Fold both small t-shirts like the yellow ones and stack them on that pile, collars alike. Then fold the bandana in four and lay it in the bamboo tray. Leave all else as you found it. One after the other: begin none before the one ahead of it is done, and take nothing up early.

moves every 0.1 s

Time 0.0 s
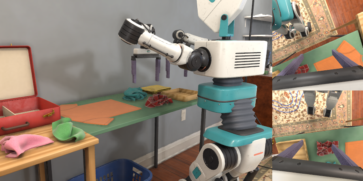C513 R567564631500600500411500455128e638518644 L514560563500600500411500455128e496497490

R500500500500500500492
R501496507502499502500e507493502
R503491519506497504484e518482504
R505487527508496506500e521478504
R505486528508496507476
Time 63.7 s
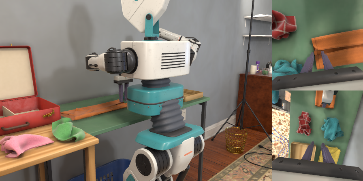C513 R531553677500600500432500573033e596515652 L480606634500600500427500432033e444534568

L500500500500500500500
hold
L501502500
L501507501
L501510502
L501510502
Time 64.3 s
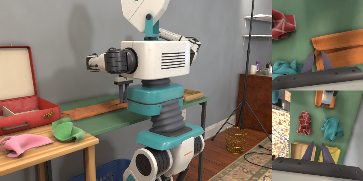C513 R531554677500600500432500573033e596515652 L480608635500600500427500432033e445536569

L502508501
hold
L500501500
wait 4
L501501499
hold
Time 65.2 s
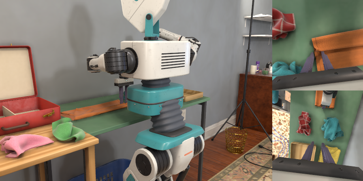C513 R531554677500600500432500573033e596515652 L481610635500600500427500432033e446537569

hold
hold
L500501500
L500502500
L500503500
hold
L500503500
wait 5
L500504499500500499494
L499503499
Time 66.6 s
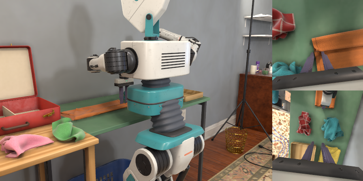C513 R531554677500600500432500573033e596515652 L481610635500600500427500432033e446537569

L498503498500500499489
L498503498
L498503498499500500489
L498503498
L498503498500500499493
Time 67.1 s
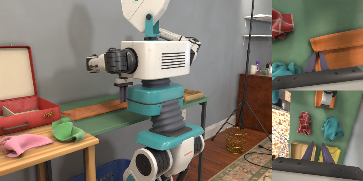C513 R531554677500600500432500573033e596515652 L480610634499600500427499432009e445537568

L498503497
L498504498500500499497
L498504498
L498504498
L497504497
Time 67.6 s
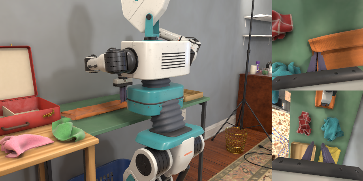C513 R531554677500600500432500573033e596515652 L479610633500600500426501432006e443537567

L497504497
L497504498499499500490
hold
hold
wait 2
L498493499
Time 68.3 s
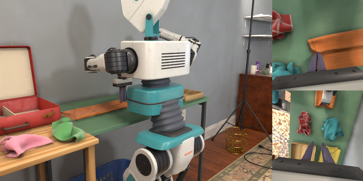C513 R531554677500600500432500573033e596515652 L479610632500600500427500432004e442537567

L496485498
L495480497500500500500
L495479496
L495479496
L494480495
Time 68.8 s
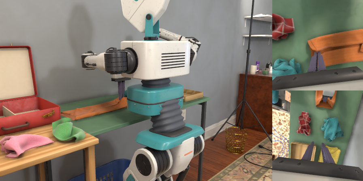C513 R531554677500600500432500573033e596515652 L476600631500600500427500432004e439532565

L494481495
L494481494
L493480493
L492480492
L490480491
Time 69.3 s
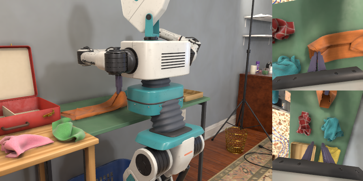C513 R531554677500600500432500573033e596515652 L472589627500600500427500432004e434526563

L489481490
L488481488
L487481488
L486482487
L486484486
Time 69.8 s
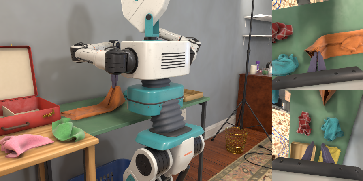C513 R531554677500600500432500573033e596515652 L466579621500600500427500432004e427521557

L486487486
L486489486
L486491487
L485493486
L485494485
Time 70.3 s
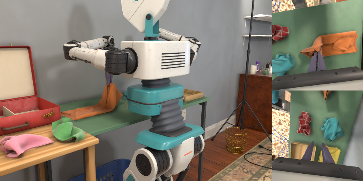C513 R531554677500600500432500573033e596515652 L458573613500600500427500432004e420519549

L485494485
L484494485
L483495484
L483496484e489494482
L483496484e490489481
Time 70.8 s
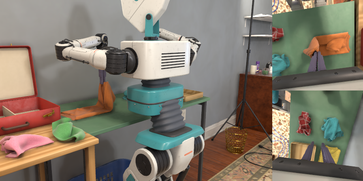C513 R531554677500600500432500573033e596514652 L449570605500600500427500432004e414517540

L483497483e490492480
L484499484e490498480
L490500490
L496500496
hold
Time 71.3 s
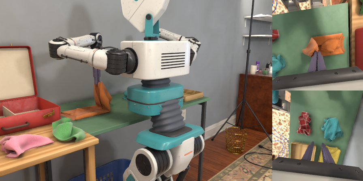C513 R531554677500600500432500573033e596515652 L442569598500600500427500432004e410515532

hold
hold
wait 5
L492501492
L483502484
L480504481
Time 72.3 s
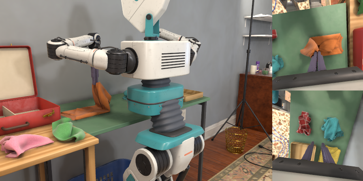C513 R531554677500600500432500573033e596515652 L440570596500600500427500432004e408516528

L481505482
L482506483499501501500
L482507483
L483508483
L484509484
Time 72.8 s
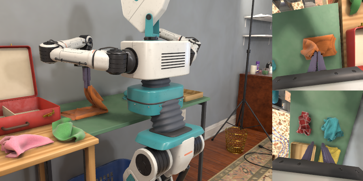C513 R531554677500600500432500573033e596515652 L429574585500600500426499432004e404519516

L484510485
L485511486
L485513486
L485514486
L486516487
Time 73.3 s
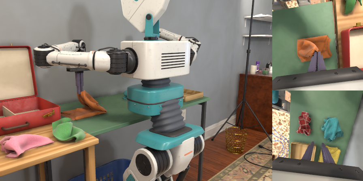C513 R531554677500600500432500573033e596515652 L420580577500600499426499432004e402523506

L487517488
L488518488
L489518489
L490518491
L491519491
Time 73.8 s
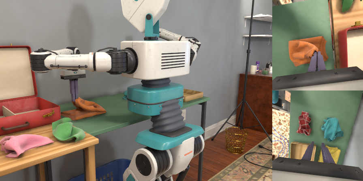C513 R531554677500600500432500573033e596515652 L414590571500600499426499432004e402528498

L491519492501500501500
L492520492e501505490
L493521494e501505492
L494520494e501506495
L496513496e500502495
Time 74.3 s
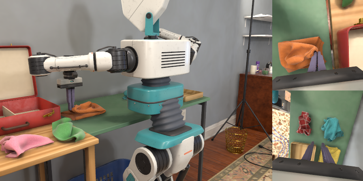C513 R531554677500600500432500573033e596514652 L410600568499600500426499432004e402531493

Le500500499
hold
hold
hold
hold
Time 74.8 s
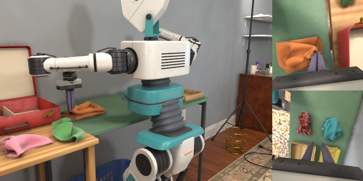C513 R531554677500600500432500573033e596515652 L409602567499600500426499432004e402531493

L500507499
L499513499500500499514
L498510499500500499504
L499503498500500500507
L499499498
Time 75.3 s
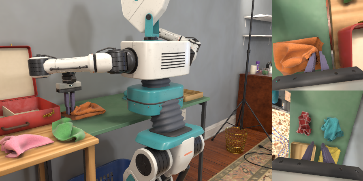C513 R531554677500600500432500573033e596515652 L409606567500600500426500432018e402532492

L499499499500500500497
L498499499
L498499499500500500507
L498499498
L498499498
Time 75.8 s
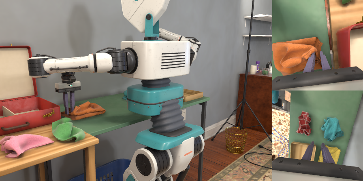C513 R531554677500600500432500573033e596515652 L408605566500600500426500432022e402532491

L496499496
L494499494
L493498494
L494496495500500500503
L497491497
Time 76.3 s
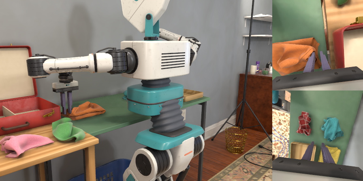C513 R531554677500600500432500573033e596515652 L405604563500600500426500432022e402532488

L500485500500500500506
L503478503
L504473504
L505473504
L506476505500500500516
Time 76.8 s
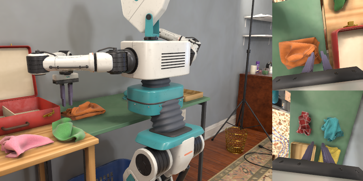C513 R531554677500600500432500573033e596515652 L406594564500600500426500432028e402528489

L508480508
L511484512500500500513
L516487516
L521488519499500500513
L524490524e500491529
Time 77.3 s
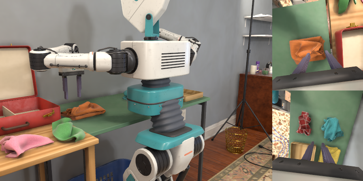C513 R531554677500600500432500573033e596515652 L414583572499600500426499432070e402525498

L524493524
L515496515
L505498505
hold
hold
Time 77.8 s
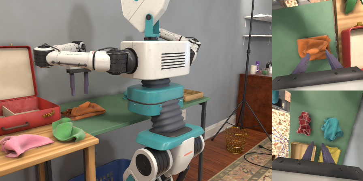C513 R531554677500600500432500573033e596515652 L421581578499600499426499432070e402523507

L499501499501492500497
L497501498500485500496
L496501498500483500500
L496501498500483500500
L496501498500483500500
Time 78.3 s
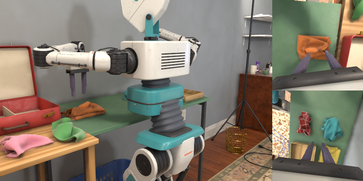C513 R531554677500600500432500573033e596515652 L420581578499600500442500418066e402523505

L496501498500483500495
L497502498500483500500
L497502498500483500500
L497503498500483500500
L497503498500483500496
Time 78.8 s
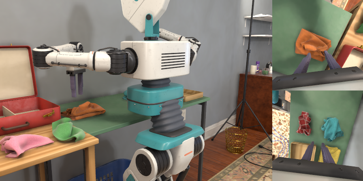C513 R531554677500600500432500573033e596515652 L417582576499600500475499403061e402524504

L497503498500483500500
L497503499501483500500
L498504499501483500500
L498504499500483500496
L498504499500483500500
